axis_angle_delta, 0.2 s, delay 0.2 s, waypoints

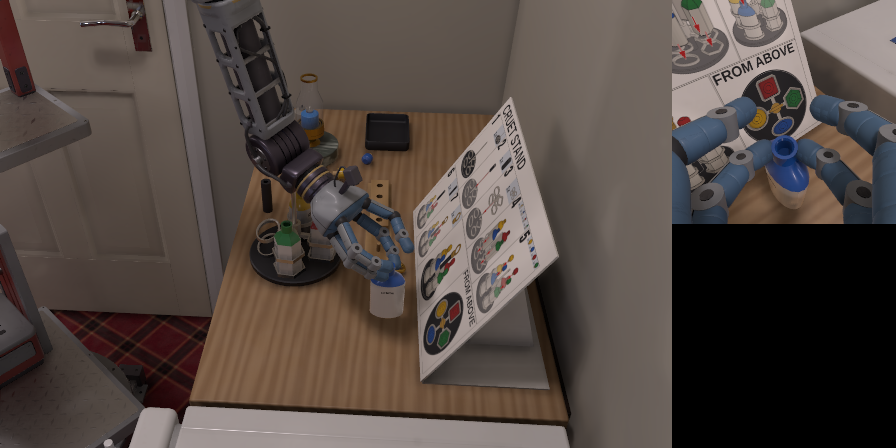R 725 412 144, 89 8 -45, 9 -100 0, 36, tips 18 -26 146, 18 26 147, -18 15 149, -18 -15 149. Base. Camera 1194 -200 827, -54 56 -62, 72 69 0

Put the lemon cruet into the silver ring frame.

position: -2.8 -2.6 9.9; rotation: 0.01 -0.03 1.00 17.9; gripper: 3.5; thumb: 0.0 0.0 0.0; index: 0.0 0.0 0.0; middle: 0.0 -1.4 -0.5; ring: 0.0 1.4 -0.5
base: 0.0 0.1 0.0
